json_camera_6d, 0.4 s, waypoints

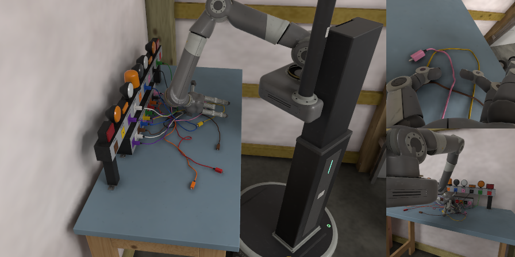R 55 -104 1658, 47 13 88, 87 11 -48, 39, tips 0 -32 158, 30 124 157, 0 30 160, -30 125 157. Base. Camera 1778, 0 -80 -60
{"arm": {"position": [0.055, -0.104, 1.658], "rotation": [0.160, -0.986, 0.057, 0.870, 0.114, -0.480], "gripper": 0.039, "thumb": [0.000, -0.032, 0.158], "index": [0.030, 0.124, 0.157], "middle": [0.000, 0.030, 0.160], "ring": [-0.030, 0.125, 0.157]}, "base": [0.000, 0.000, 0.000]}

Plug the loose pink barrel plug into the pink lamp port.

{"arm": {"position": [0.053, -0.106, 1.654], "rotation": [0.169, -0.984, 0.053, 0.869, 0.123, -0.480], "gripper": 0.029, "thumb": [0.000, -0.027, 0.158], "index": [0.030, 0.125, 0.157], "middle": [0.000, 0.025, 0.160], "ring": [-0.030, 0.125, 0.157]}, "base": [0.000, 0.000, -0.001]}
